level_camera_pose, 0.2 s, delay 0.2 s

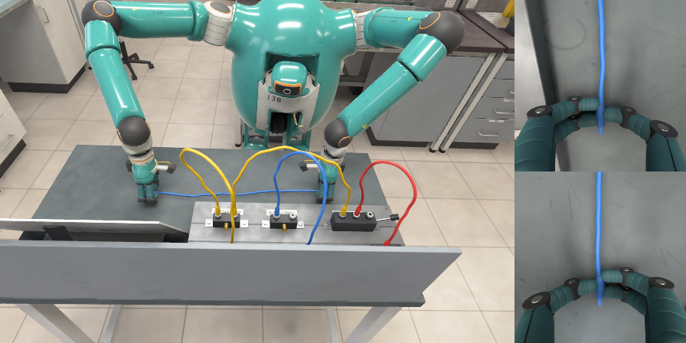R -270 705 586, 1 100 1, 0 1 -100, 4, tips 0 -11 128, 12 9 130, -12 10 130. L 229 704 612, 1 100 2, 4 -2 100, 3, tips 0 11 128, 12 -9 130, -12 -10 130. Base. Camera 704, 3 71 70, 100 -5 0
R433676397501600501500501400004t500500500i500500500m500500500 L557676403501600502504498600003t500500500i500500500m500500500 B500500500

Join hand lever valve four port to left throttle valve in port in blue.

R437667395518598500499500400000t500515490i500486492m500486492 L561666402484599502502498600000t500484488i500514491m500515491
